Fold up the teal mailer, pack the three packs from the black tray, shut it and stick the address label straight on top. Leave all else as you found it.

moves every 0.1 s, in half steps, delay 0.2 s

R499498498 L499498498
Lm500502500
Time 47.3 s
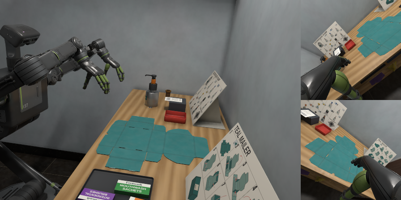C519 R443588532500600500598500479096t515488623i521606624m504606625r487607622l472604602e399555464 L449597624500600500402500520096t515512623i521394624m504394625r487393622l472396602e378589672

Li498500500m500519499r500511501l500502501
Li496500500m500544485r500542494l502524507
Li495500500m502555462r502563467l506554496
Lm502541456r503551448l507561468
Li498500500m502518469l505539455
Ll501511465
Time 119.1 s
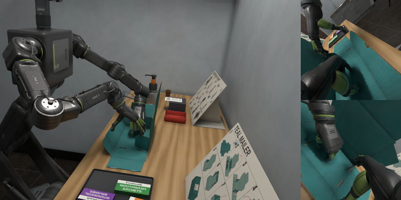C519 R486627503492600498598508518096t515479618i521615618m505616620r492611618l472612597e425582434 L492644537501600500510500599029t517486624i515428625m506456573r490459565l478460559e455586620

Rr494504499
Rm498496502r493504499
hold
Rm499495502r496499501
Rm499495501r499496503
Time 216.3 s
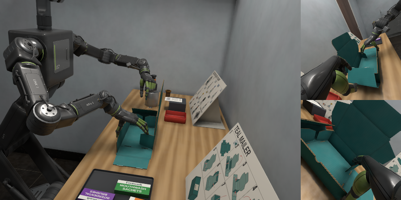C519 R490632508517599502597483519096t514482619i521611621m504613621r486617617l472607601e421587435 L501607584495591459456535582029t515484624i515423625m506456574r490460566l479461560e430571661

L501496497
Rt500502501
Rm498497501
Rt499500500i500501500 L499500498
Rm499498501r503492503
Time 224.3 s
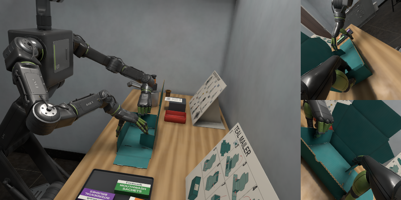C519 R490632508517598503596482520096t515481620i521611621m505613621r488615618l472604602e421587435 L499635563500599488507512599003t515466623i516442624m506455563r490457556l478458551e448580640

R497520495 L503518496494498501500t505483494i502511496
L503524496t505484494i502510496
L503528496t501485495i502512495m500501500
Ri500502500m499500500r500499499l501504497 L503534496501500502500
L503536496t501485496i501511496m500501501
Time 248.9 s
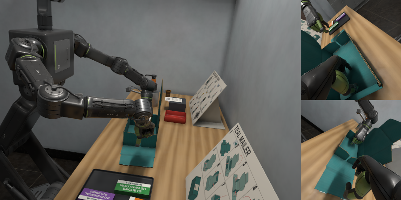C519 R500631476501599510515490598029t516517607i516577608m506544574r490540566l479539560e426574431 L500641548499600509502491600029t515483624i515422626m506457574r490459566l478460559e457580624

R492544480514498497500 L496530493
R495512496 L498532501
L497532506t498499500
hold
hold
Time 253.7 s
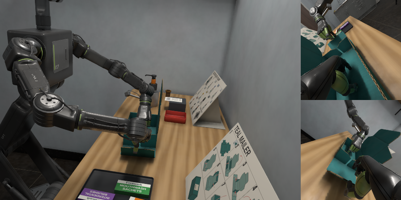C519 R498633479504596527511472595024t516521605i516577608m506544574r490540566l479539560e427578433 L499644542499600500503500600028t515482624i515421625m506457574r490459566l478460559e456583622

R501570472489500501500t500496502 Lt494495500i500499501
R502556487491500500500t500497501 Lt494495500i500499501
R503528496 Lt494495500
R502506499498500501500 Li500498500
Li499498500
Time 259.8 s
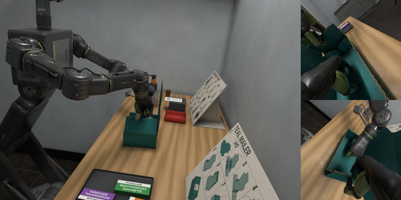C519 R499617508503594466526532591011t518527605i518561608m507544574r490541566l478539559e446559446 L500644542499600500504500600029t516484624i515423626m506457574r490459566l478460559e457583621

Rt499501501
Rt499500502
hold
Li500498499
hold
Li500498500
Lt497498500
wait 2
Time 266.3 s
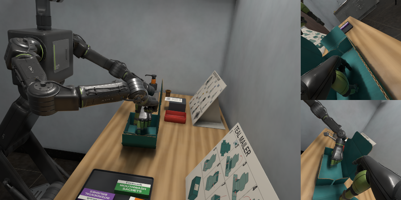C519 R503602493499596529551476583071t515488623i515604624m507544574r490541566l478539559e426566427 L500644541499600500504500600030t516485624i515424625m506457569r490459561l479460555e457583621

R481526399518502500500t500514501i500487501 Li500503500
R485524406518500500500t500512500i500489500
R491514444512500501500t500513500i500488500
R498504483t500513500i500489500
Rt500505500i500497500
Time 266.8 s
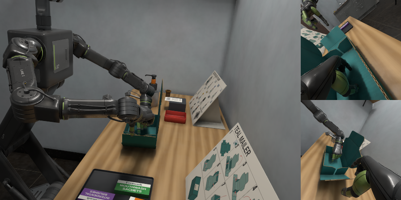C519 R499607473500591541552465578044t515505625i515586626m507544574r490541566l478539559e417570422 L500644541499600500504500600030t516486624i515424625m506457569r490459561l479460555e457583621

Rt500514499i501488499m500500498r500500498l501500499
Rt500502500i500498500m500500501r500499500l500500501 Lm500500501
Rt500502500i500495500m500500501l500500501
R502504499502502499500t500496500i500504500r500500501l500500501 Lr500500501
R502530483512510498500t500498500e485514497
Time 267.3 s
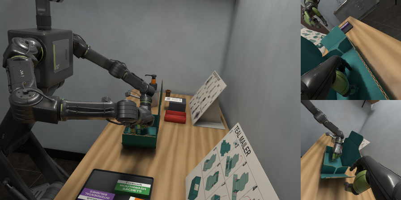C519 R498607472499591542552465578025t515519624i515574625m507544574r490540565l479539559e416570422 L500644541499600500504500600030t516485624i515424625m506457569r490459561l479460555e457583621

R502558465523518497500i500503500
R501574463527522495500
R499582473526520493500
R500588487525518491500
R499580503522516491500e484576542
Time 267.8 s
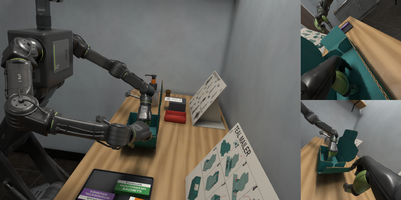C519 R499623465510581557560449561029t515516624i515578625m507544574r490540566l479539560e410580424 L500644541499600500504500600030t516486624i515424625m506457570r490459562l479460555e457583621

R500554538512510493500e485564540
R502522569504504498500e488536524
R505502586e493520513
R503498591500500500500e498514510
R502494589
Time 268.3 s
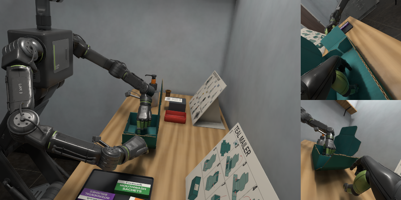C519 R499634475519574565562440550029t515516624i515578625m507544574r490540566l479539560e407593431 L500644541499600500504501600030t516485624i515424625m506457570r490459562l479460555e457583621

R503488587497498499500
R503470582495494498500
R502452576492492497500
R501448565489488497500e533468489
R496454565487480498500i500507501
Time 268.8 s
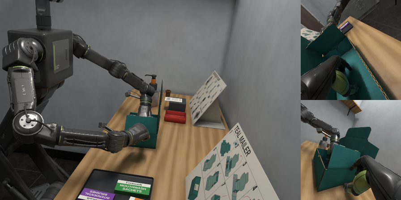C519 R500628499518576562560441554026t515516624i515571624m507544574r490540566l479539560e410594433 L500644541499600500504500600030t516486624i515425625m506457570r490459562l479460555e457583621

R497476542485482497500i500505501
R500494521486484499500i500504500
R500502509487484500500
R497502508484484499500
R497504511479480500500
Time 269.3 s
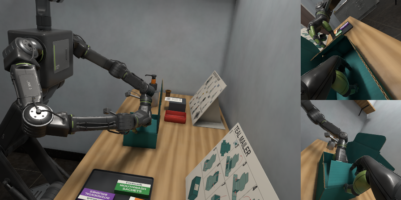C519 R499622508510583555549448570031t515515624i515579625m507544574r490540566l479539560e419587433 L500644541499600500504500600030t516486624i515424625m506457570r490459562l479460555e457583621

R496506514475474500500t501502500
R498506513473472501500t501507499i501494500m500500499r500500499l500500499 Ll500500501
R498506513470474500500t501508499i501492500m500500497r500500497l500500497
R495506512470476498500
R495508512469478496500t501507499i501494499m500500497r500500497
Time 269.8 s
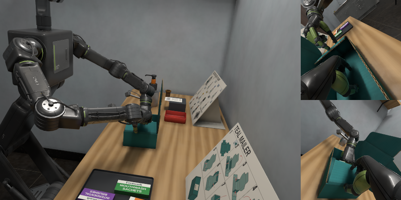C519 R498624510501593536531466589028t515517624i515577625m507544573r490540565l478539559e428581436 L500644541499600500504500600030t516486624i515424625m506457570r490459562l478460556e457583621

R496508509475482495500t501508499i501495499m500500497r500500497l501501498
R497508506480486497500t501507500m500500497l501501498
R497508506483488498500t501505500i500499500m500500497r500501498l501501498
R497510506483488498500t501503500i500501501l500500499e517482511
R495522503483484498500t501502500i500502501m499500500r500501500
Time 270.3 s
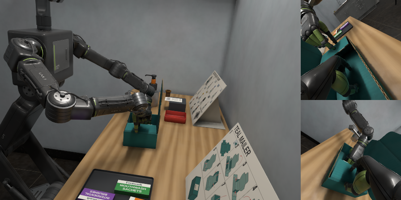C519 R497625511500599514515486598022t515520624i516571624m507544568r490540561l479540555e435576440 L500644541499600500504500600030t516486624i515424625m506457570r490459562l478460556e457583621

R495534498484480499500t501504499i500499500m500500502r500500501l500499501
R494544497487486500500t500506499i500496499 Li500501500
R495552494489494501500r500500501
R496554493t500505501i500495500r500500501l500500501
R498558492i501495500
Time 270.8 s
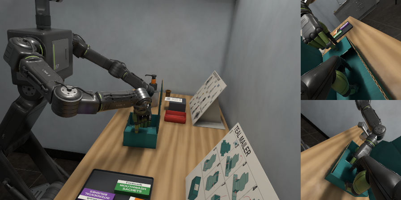C519 R496627510502600501504499600018t515525622i515572625m507544570r490541561l479539556e439573443 L500644542500600500504500600030t515485624i514423625m506457570r490459562l478460556e457583621

R497560490t501504501i501494499 Li501503500
R507504501500500500500t500505501i501492498 L507504501500500500500
R508502503t500505501i501492498r500500499l501500499
Rt500503501i501495499
R497508499503500501500t499502501i500500501
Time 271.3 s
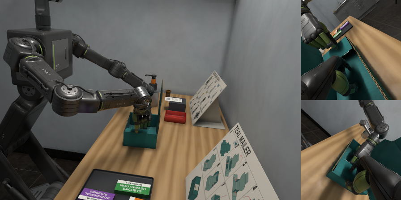C519 R498627510503600498504502600012t516528622i516566624m507544570r490541562l479539556e439572443 L501644541500600500504500600026t516482624i515426625m506457570r490459562l478460556e457583621

Rt498503500i500499500 L495504503500500500500
Rt498504500i500498500 Lt498499500i500499500
R495508503504500503500t499501500i500500501r500500501l500500501 L498510501t499500500
R494504505505498504500t499495501i500506501m500500502r500500502l500500502 L498516501m500500501r500500501
R493502508505498504500t499490501i499511501m500499504l500500504 L497524504t499500501m500500502l501501501
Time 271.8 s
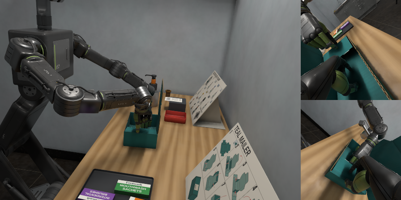C519 R498626510503600499504501600011t517529623i516565624m507544570r490541561l479539555e439572443 L501644542500600500504500600025t516482624i515426625m506457570r490459562l478460556e457583621

R494500510505498504500t500489501i499512501r500500502 L497530504i500498501
R496506502505500502500t500490501i499510501m500500503r499500502 L497532506r500500501
R500516491505500502500t501493500i500507500 Lm500500501l500500501
R501524488i500505500r500500502 Lt498499500r500500501
R502528495503500501500t500505500i500499500 Lm500500501
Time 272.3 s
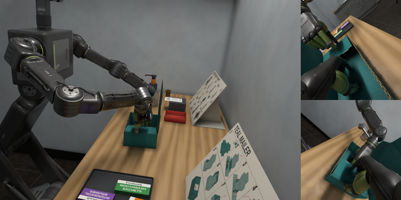C519 R497627510500600503502497600031t515515625i515579625m507543574r490541565l479539559e439574444 L501644541500600500503500600027t517484624i516427625m506457572r490460564l479461557e457583620

R501530502498500501500t500507500i500496500
R501530502493500499500t500506500i500495500
R501524497t500505500i501500500 Li499496500r500500501
R500518496t500507499i501494499m500500499r500500499 Ll500500501
R502512495m500500498r500500498l500500499
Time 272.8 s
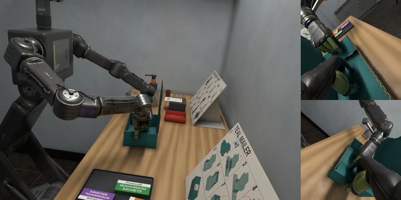C519 R497634510500600501502499600025t515520624i515577625m507544574r490541566l479539560e438576445 L501644541500600499504501600027t518484624i516427625m506457572r490460564l479461558e457583620

R502510495t500505499i500492499m500500497l500500498
R499508494t500506499i500493499r500500498
R501504493t500507499i500492499m500500498r500500498l500500498
R501502493t501507499i501492499m500500498 Lm500500501
R503502492t501507499i501491499r500500498
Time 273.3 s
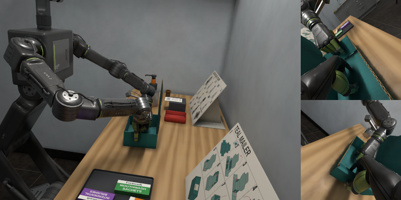C519 R496637508500600501502499600018t515525624i515572625m507544571r490540563l479540557e438577445 L501644541500600500504500600027t517483624i515426625m506457573r490460565l478461559e457583620

R502500490503502501500t501508499i501491499l501500499
R501500488509504500500t501510498i501490498m500499498
R501500488513504500500t501512497i501489498l500501499
R501500486513504500500t501514497i501488498m500499498r499501499e486504487
R502502487512504501500t501516496i501489498l500500499
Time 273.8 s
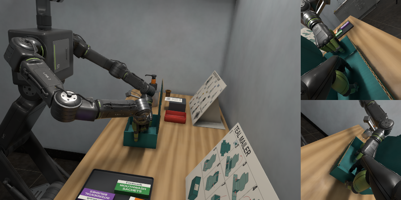C519 R496636508500600505503495600015t515526624i516568624m506545571r490540562l479540556e437578444 L501644541500600500504500600027t517483623i515426625m506457573r490460565l478461559e457583620

Rt502518495i502489497
Rt502520494i501488496m500499499r500500499
R502504490t503521494i502487496l500500499
Rt503522493
Rt503523493i502489497m500498499r500501499
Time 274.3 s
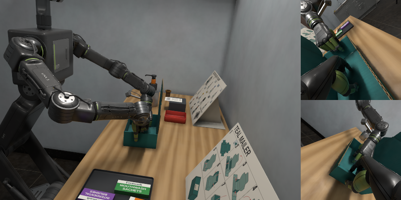C519 R496636508500599511504489599011t515528624i516561624m506547570r490541560l478540555e435579443 L501644541500600500504500600027t517483623i515426625m506457573r490460565l478461559e457583620

Rt503524492m500499499r500501499l501501499
Rt503525491i501489496r500501499
Ri502488495
R501504493505502502500t504526490i502486494r500500499l500500499
R499504494512502501500m500498499
R499504494518502500500t505528489i503485494r500500499
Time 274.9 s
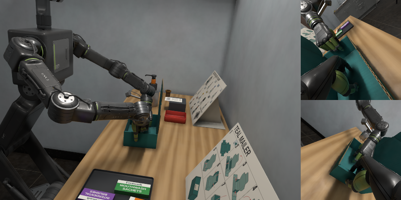C519 R496636507501599511504489599009t515530624i516559623m506549570r490542559l479541554e435579443 L501644541500600500504500600027t517483624i515426625m506457573r490460565l478461559e457583620

R497504495522504500500t505529488i503484494m500498499
R495506496523504501500t505530487i503484493m500498498r500501499l500500499
R496506493525502500500t505532486i502484493
R495506491528500501500t506533485i503483492r500501499l500501499
R495508491528500501500t506534485i503482492
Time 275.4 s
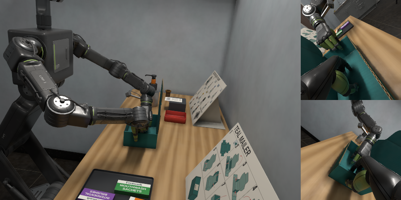C519 R496636507502597524506476597010t515529624i517558623m506551572r490542558l478541553e432582442 L501644541500600500504500600027t517483624i515426625m506457573r490460565l478461559e457583620

R497506495522500502500i503479490r500500499
R496506497513500502500i502477489m500498500
Rt506530486i502475488m500498500l500500499
L495532507
hold
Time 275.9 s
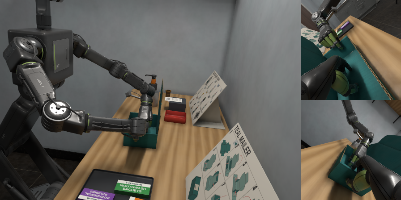C519 R496636506502591541505459591007t515533623i516561624m506550567r490543557l478542552e429587442 L501644541500600500504500600027t517484624i515426624m506457573r490460565l478461559e457583620

Rm500498499
hold
R496504502505500502500
R496504500513502500500
R494502497518504500500t507529486m500498499r499501499
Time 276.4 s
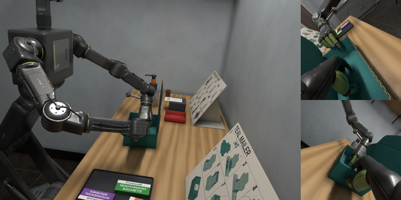C519 R496636506503591542506458591006t515534623i519561625m506548566r490543556l478542551e429587442 L501644541500600500504500600027t517484624i515426624m506457573r490460565l478461559e457583620

R494502497521504500500
R495500496522502500500t508528487i502473486
R495500496522502500500 L495532507
R495498496518504500500t508526488i503471486m500499499
R496496497512502501500
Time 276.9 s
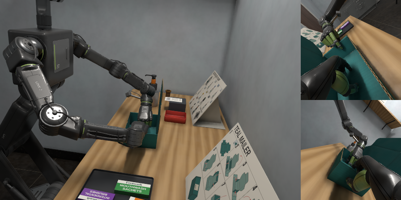C519 R496636505506582557508443582005t515536622i517564625m506547565r489543556l478542551e425592444 L501644541500600500504500600027t517484624i515426624m506457573r490460565l478461559e457583620

Ri505472487
Ri506471486m500499498
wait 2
R500492504487500500500t506515495i503483494e506482486
R503488510471498502500t500501500i500498500m500500501e514468479
R505486513468496503500t500498500i500502500e519466485
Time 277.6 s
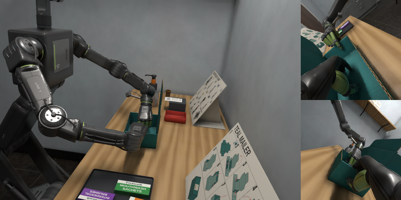C519 R496636505506581558509441581004t513536622i515564625m506546563r489543556l478542551e425592443 L501644541500600500504500600027t517484624i515427624m506457573r490460565l478461559e457583620

R506486515470496502500t500500499i500501500e522466491
R504490512474498502500t500501499i500502500
R502496508478498500500t500500499i500503500
R502498508480498501500t501496501i500505500m500500502r500498504l501498504
R502498508480498501500t502494501i500505499m500498506r500499503l501499503
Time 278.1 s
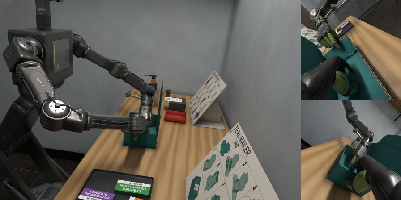C519 R496634507503594534507466594013t513529623i515568626m506546564r489543556l478542551e430583440 L501644541500600500504500600027t517484624i515427624m506457573r490460565l478461559e457583620

R501498506480496501500t503494501m500500506r500498506l501498506
R501500506480496501500t502495501m500500505r500499503
R501502506480498501500t501503500i500497500m500499505r501498506l501499505
R501502506478498500500t500509499i501492499m500498502r500499503l501500502
R499504507473496501500m500499499r501500500l500501499
